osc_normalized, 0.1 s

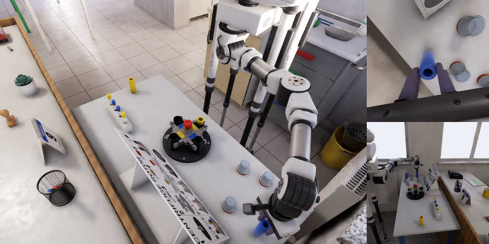R 708 484 104, 0 0 -100, -52 -86 0, 31. Base. Camera 1035 432 774, -51 -44 -74, -68 74 2

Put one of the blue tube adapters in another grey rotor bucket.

[-0.022, -0.074, 0.111, 0.000, 0.000, 0.000, 0.54, 0.000, 0.000, 0.000]
